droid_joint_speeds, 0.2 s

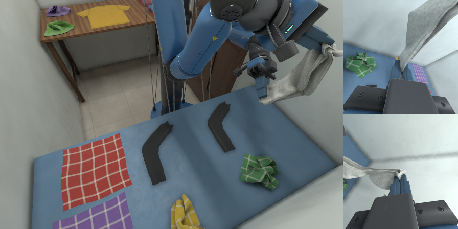R joints 11 20 133 60 -98 -114, 528 -110 1266, 54 77 -35, 20 28 94, 5. L joints -31 -11 119 -161 35 -166, 480 -72 1047, 72 -65 -26, -46 -71 53, 7. Torso joints 739. Base. Camera 612 -556 1444, -48 37 -79, 58 81 2

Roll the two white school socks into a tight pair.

[0.00, -0.01, 0.02, 0.00, 0.00, 0.00, 1.00, 0.06, 0.01, -0.02, 0.22, 0.01, 0.14, 1.00, 0.000, 0.000, 0.000, 0.00]
